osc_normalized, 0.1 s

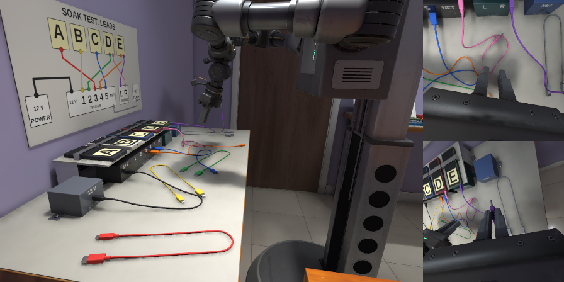R 526 -326 224, 39 29 -87, 0 -95 -31, 8. L 505 -90 118, 34 -10 -94, -29 -96 0, 19. Base. Camera 314 873 321, 15 -95 -29, -99 -16 2

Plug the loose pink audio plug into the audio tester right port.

[0.000, 0.000, 0.000, 0.000, 0.000, 0.000, 1.00, 0.071, 0.034, -0.005, -0.043, -0.081, -0.122, 0.66, 0.000, 0.000, 0.000]
